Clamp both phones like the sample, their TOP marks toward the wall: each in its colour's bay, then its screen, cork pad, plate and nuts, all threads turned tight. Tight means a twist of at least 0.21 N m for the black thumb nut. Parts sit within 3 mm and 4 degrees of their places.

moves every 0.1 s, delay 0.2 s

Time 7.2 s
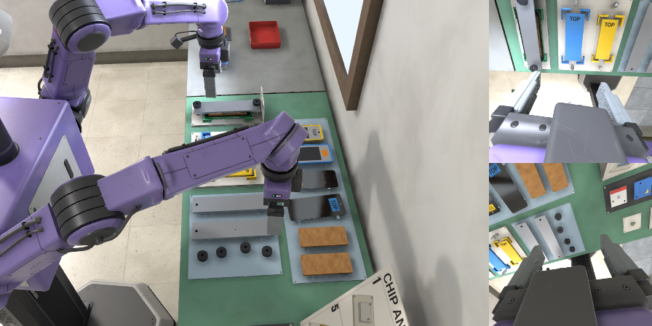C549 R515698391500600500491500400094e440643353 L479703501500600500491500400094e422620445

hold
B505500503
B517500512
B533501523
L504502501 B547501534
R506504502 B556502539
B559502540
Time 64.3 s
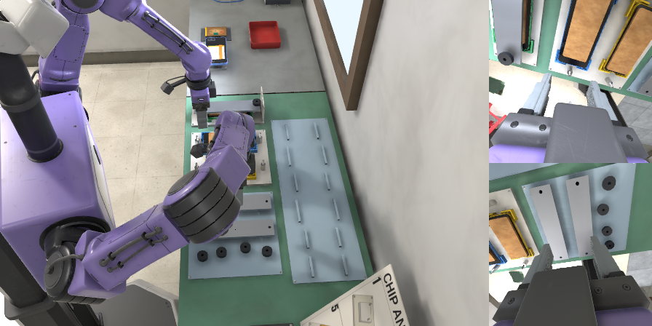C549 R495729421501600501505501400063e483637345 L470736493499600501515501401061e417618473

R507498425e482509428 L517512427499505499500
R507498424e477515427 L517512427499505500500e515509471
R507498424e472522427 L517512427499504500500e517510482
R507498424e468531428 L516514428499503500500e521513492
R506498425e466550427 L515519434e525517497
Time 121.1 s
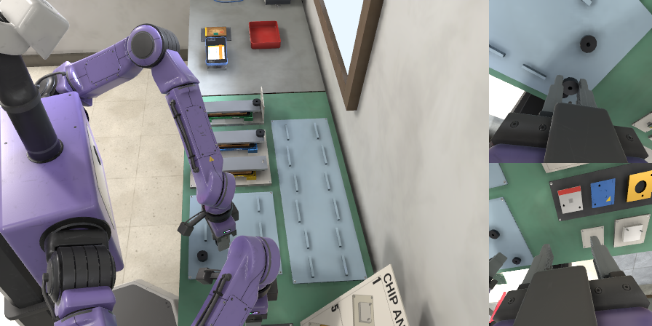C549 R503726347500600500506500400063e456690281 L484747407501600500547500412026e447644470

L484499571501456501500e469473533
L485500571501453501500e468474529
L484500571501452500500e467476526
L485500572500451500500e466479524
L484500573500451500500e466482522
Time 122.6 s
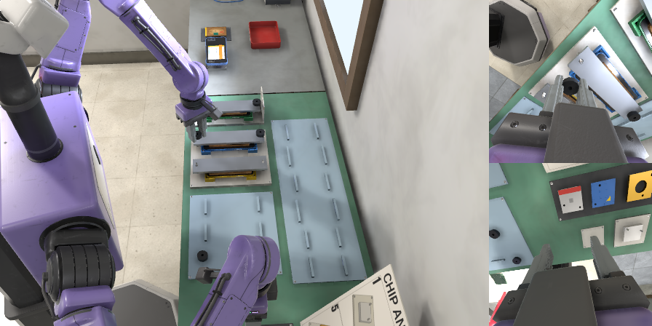C549 R503726348500600500506500400063e456690281 L464745494500600499577501564026e410626501

L500507502
hold
hold
hold
hold
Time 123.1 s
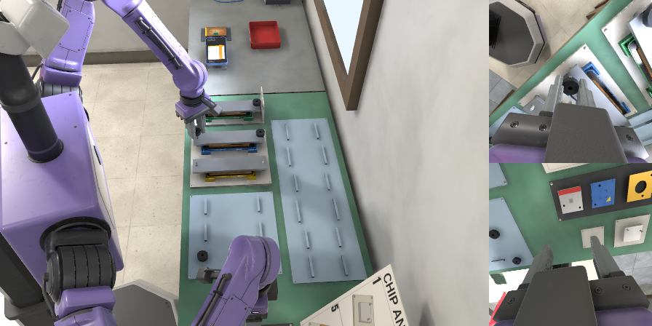C549 R503726348500600500506500400063e456690281 L463748498500600500575500566026e412627501

L500501500
L500503500
L500505500
L500507500
L500507500
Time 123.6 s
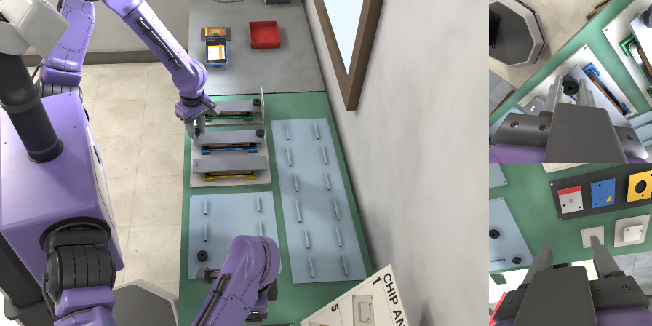C549 R503726348500600500506500400063e456690281 L463749498500600500575500566026e413627501

L500506500
hold
hold
L500500500
hold
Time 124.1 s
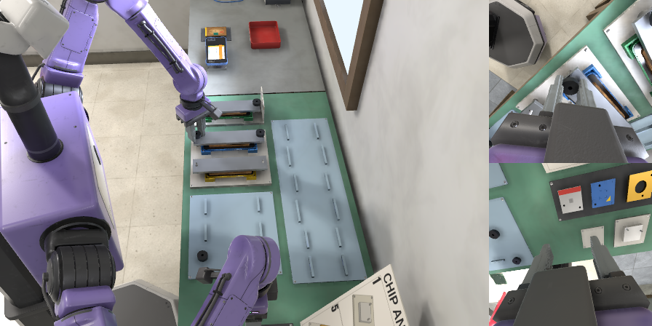C549 R503726348500600500506500400063e456690281 L463752498500600500576500566026e415628501

hold
L500500500500517500490e496505510
L500500500500536500500
L500500500500555500500e485515529
L500500500500565500500
L500500500500571500500e481524536
L500500500500573500500
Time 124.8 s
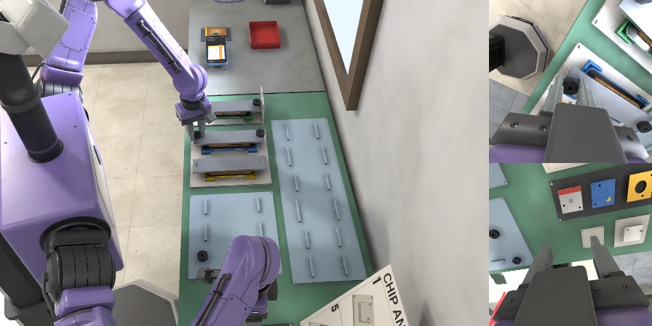C549 R503726348500600500506500400063e456690281 L463752498500600500596500527025e411632509

L500500500499574500500e482529533
L500500500499573500500
L501500500499573500500e484530526
L501500500500573500500
L501500500500574500500e487529521
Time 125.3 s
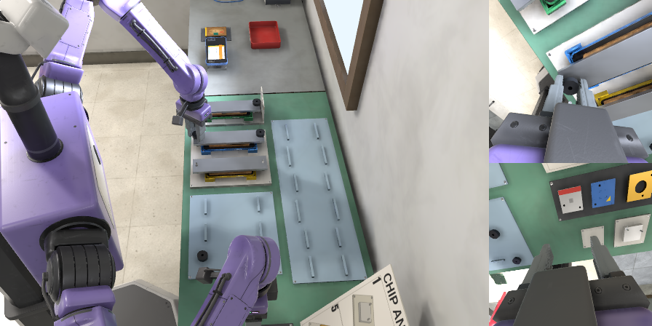C549 R503726348500600500506500400063e456690281 L463752498500600500568500427025e403643522

L501500500500574500500
L501500500500574500500e489525516
L501500500500573500500
L501500500500573500500e492522511
L501500499500573500500
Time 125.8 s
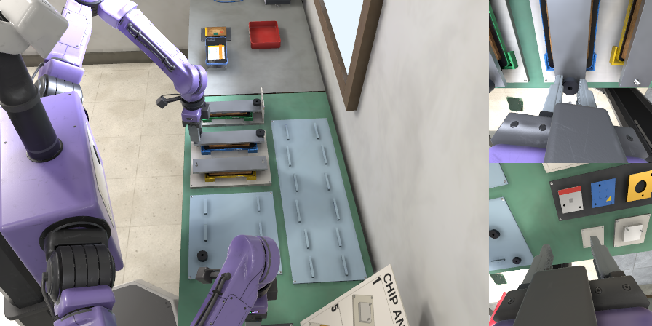C549 R503726348500600500506500400063e456689281 L463752498500600500464500407025e398654530

L501500499500574500500
L501500499500574500500e494517507
L501500499500574500500
L501500499500573500500
L500500499500573500500
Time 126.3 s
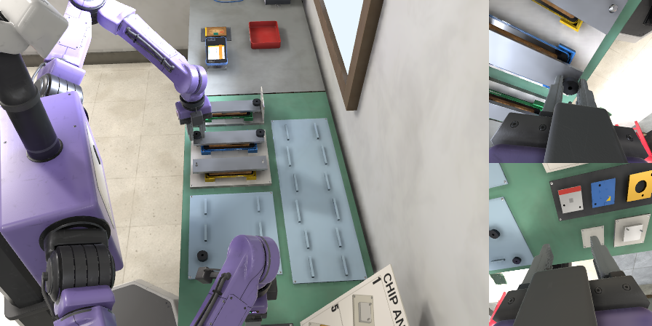C549 R503726348500600500506500400063e456690281 L463752498500600500401500490025e395662533

L500500499500574500500e496513504
L500500499499574500500
L500500499499573500500
L500500499500566500500
L500500499500556500500e498509502
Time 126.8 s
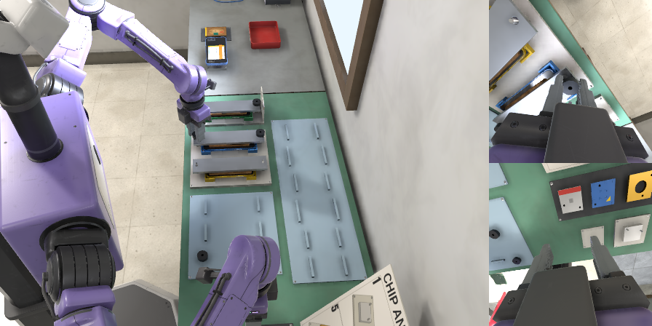C549 R503726348500600500506500400063e456689281 L463752498500600500446500584025e394667534

L500500500500537500500
hold
hold
hold
hold
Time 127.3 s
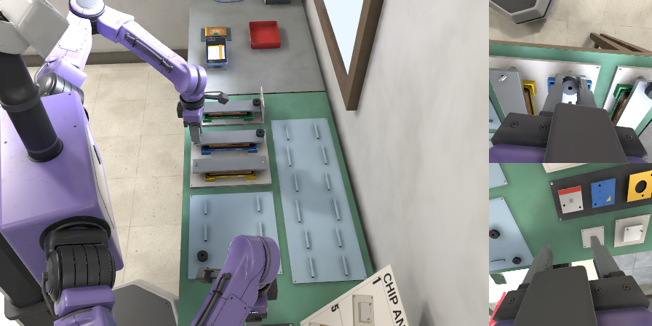C549 R503726348500600500506500400063e456689281 L463752498500600500507500600025e393670535

L500500500500500500512
hold
hold
hold
L500500500500491500500
L500500500500474500500
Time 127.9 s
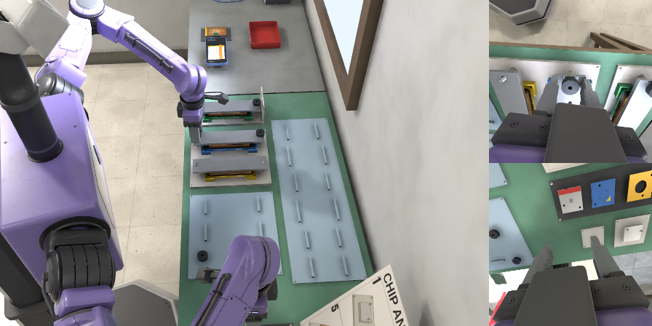C549 R503726348500600500506500400063e456689281 L463752498500600500507500600037e393670535

L500500500500455500500
L500500500500440500500
L500500499500432500500e502491498
L500500500500428500500
L500500500500427500500
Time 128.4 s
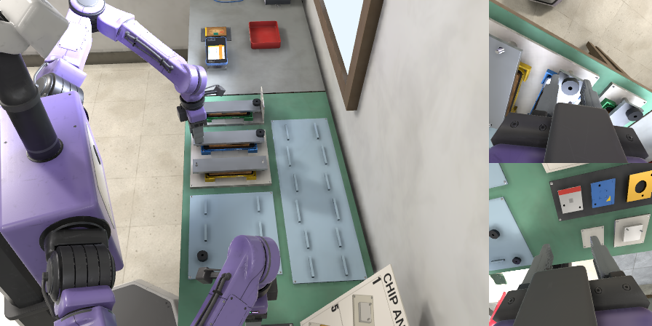C549 R503726348500600500506500400063e456689281 L463752498500600500445500584037e394667534

L500499500500427500500e504488496
L500499500500426500500
L500500500500426500500e504488496
L500500500500426500500
L500500500500427500500
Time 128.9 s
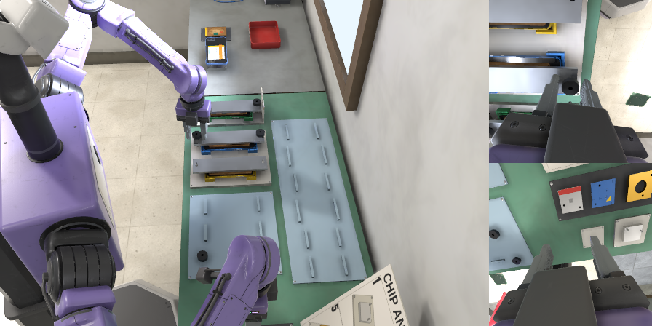C549 R503726348500600500506500400063e456690281 L463752498500600500401500489037e395662533

L500500500500427500500e507482492
L500500500500427500500
L500500500499427500500e507482491
L500500500499427500500
L500500500500427500500e509478487
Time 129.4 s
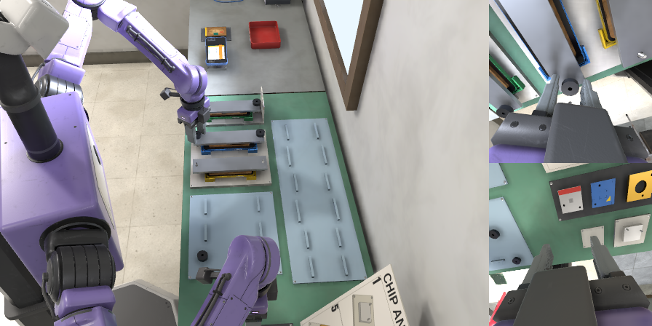C549 R503726348500600500506500400063e456690281 L463752498500600500465500406037e399654529

L500499500500427500500
L500499500500427500500e511476482
L499499500500427500500
L499500500500427500500e515474477
L500500500500427500500
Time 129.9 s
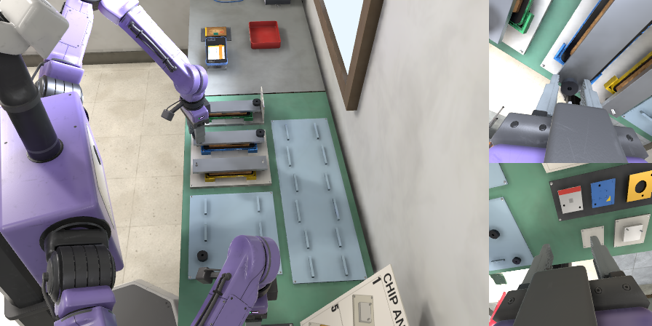C549 R503726348500600500506500400063e456689281 L463752498500600500568500426037e404643522

L500500500500427500500e516476472
L500500500500427500500
L500500500500431500500e515480470
L500500500500438500500
L500500500500453500500
